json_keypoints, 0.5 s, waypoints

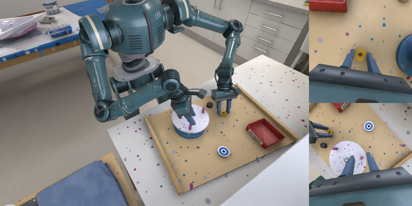R 484 -19 158, 26 33 -91, 77 -64 -1, 36. L 466 214 30, 35 -14 -92, -38 -92 0, 37. Base. Camera 809 -357 722, -62 33 -72, 52 85 -6
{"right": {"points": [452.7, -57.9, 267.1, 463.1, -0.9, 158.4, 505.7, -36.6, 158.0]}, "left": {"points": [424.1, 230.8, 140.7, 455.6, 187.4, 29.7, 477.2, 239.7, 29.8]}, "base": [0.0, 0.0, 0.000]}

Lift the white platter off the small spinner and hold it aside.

{"right": {"points": [449.9, -58.6, 221.1, 460.4, -1.6, 112.4, 503.0, -37.2, 112.0]}, "left": {"points": [424.8, 230.5, 141.0, 453.3, 181.8, 29.7, 479.5, 245.2, 29.8]}, "base": [-0.2, -0.1, 0.000]}
